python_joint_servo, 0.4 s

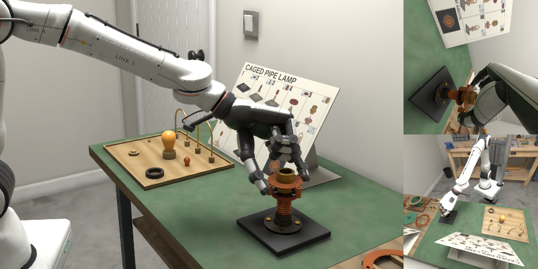R joints -11 5 112 -70 27 11, 699 4 128, 32 -62 -72, 89 46 0, 61, tips 22 10 177, 21 121 178, 9 64 89, -15 61 80, -31 59 72. Torso joints 364. Camera 477 -853 554, 5 94 -35, 100 -6 -1
arm.servo_j([-0.190, 0.085, 1.953, -1.221, 0.478, 0.199])
arm.gripper.move(0.061)
arm.move_thumb(0.022, 0.010, 0.177)
arm.move_index(0.021, 0.121, 0.178)
arm.move_middle(0.009, 0.064, 0.089)
arm.move_ring(-0.015, 0.061, 0.080)
arm.move_little(-0.031, 0.059, 0.072)
torso.move(0.364)

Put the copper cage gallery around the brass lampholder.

arm.servo_j([-0.190, 0.083, 1.955, -1.220, 0.478, 0.197])
arm.gripper.move(0.073)
arm.move_thumb(0.022, 0.001, 0.177)
arm.move_index(0.021, 0.131, 0.178)
arm.move_middle(0.009, 0.063, 0.094)
arm.move_ring(-0.015, 0.060, 0.083)
arm.move_little(-0.031, 0.058, 0.074)
